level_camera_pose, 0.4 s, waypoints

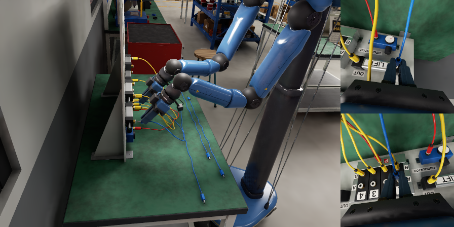R -93 625 1090, -63 77 -10, 15 0 -99, 13. L -63 606 895, -64 77 -9, 15 0 -99, 13. Base. Camera 783, 4 54 84, 100 -7 0
R477656522437577490515500401013 L484651474436577491515500401013 B500500500

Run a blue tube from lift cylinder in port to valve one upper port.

R472656522437577490515500401000 L479651473436577491515500401000
